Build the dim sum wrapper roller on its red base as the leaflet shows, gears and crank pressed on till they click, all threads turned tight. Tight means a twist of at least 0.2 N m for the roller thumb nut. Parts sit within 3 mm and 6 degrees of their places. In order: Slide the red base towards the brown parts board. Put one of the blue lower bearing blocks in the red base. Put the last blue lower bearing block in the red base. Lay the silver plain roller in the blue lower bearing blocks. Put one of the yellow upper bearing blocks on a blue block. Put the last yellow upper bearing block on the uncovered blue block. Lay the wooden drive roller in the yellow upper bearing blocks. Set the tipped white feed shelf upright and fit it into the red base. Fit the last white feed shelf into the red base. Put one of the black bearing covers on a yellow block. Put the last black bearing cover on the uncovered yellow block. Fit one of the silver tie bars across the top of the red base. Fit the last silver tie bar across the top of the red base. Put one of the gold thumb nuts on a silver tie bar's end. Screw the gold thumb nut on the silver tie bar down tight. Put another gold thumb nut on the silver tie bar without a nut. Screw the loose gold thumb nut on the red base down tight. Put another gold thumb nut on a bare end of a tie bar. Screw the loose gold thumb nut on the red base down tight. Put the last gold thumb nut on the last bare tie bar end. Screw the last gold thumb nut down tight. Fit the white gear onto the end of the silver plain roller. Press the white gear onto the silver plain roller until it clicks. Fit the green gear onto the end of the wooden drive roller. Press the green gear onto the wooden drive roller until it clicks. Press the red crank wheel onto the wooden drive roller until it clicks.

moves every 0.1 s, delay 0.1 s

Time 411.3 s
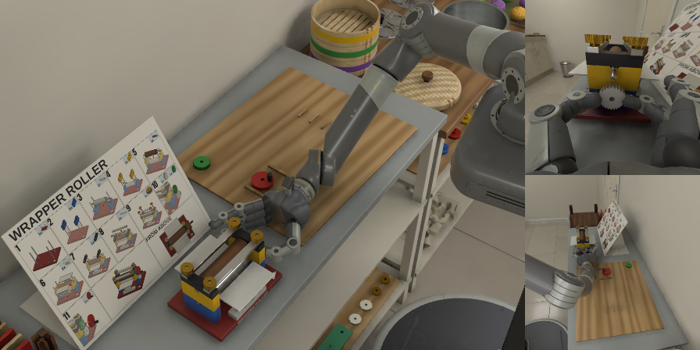C546 R491840523443508418418500557031t500471658i530594676m500525659r470594676e590770626

R509499512t500510496m500483492
R509499511
R508500510t500509497m500484493
R508501511
R508500511
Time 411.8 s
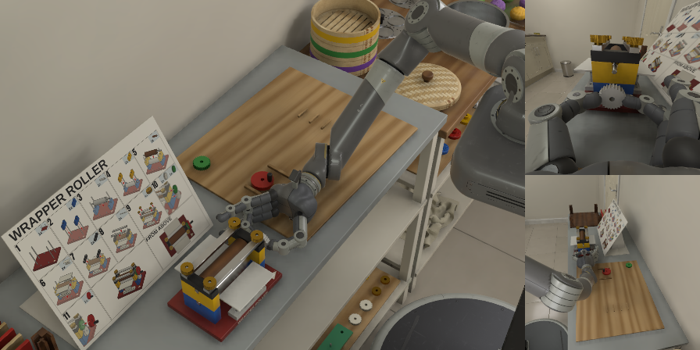C546 R496840529443508418418500557031t500471658i530595676m500525659r470594676e594767629

R507500509m500485493
R504500505
R501500502
hold
hold
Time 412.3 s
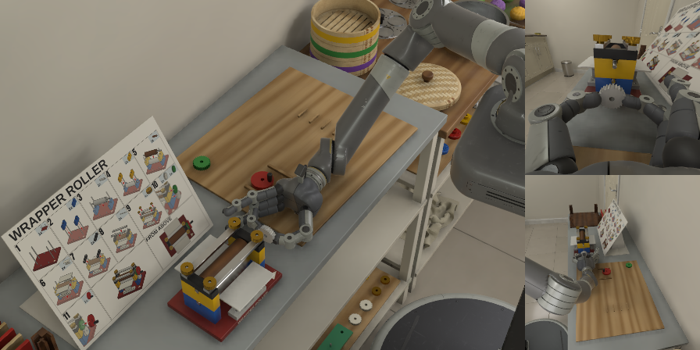C546 R498840532443508418418500557031t500471658i530595676m500525659r470594676e596766630

hold
R495500494
R490500488
R487500484
R488500484
R492500488500501500500e492504495
